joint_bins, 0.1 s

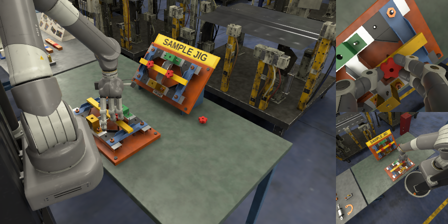R joints -99 32 -51 127 19 51 122, 293 300 115, -5 -13 -99, -37 -92 14, 26, tips 0 -27 175, 30 11 178, 0 23 178, -30 96 176. Torso joints 838. Base. Camera 105 -615 812, 35 72 -60, 90 -43 1

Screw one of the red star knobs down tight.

127 133 121 127 139 136 154 20 128 128 128 128 128 128 128 128 128 128 128 128 128 128 128 128
